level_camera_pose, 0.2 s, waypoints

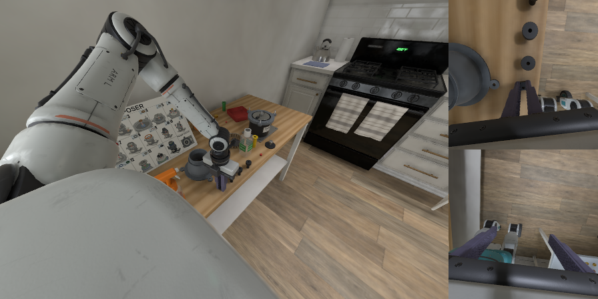R 315 206 -55, 0 100 0, 71 0 -71, 128. L -12 547 369, 1 100 0, 84 -1 -54, 13. Base. Head 45 42. Camera 561, 0 67 74, 100 0 0
R579552236500600500571500429128 L497637342501600500584499446013 B500500500 E500500

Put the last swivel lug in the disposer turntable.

L497633342501600500584499446000
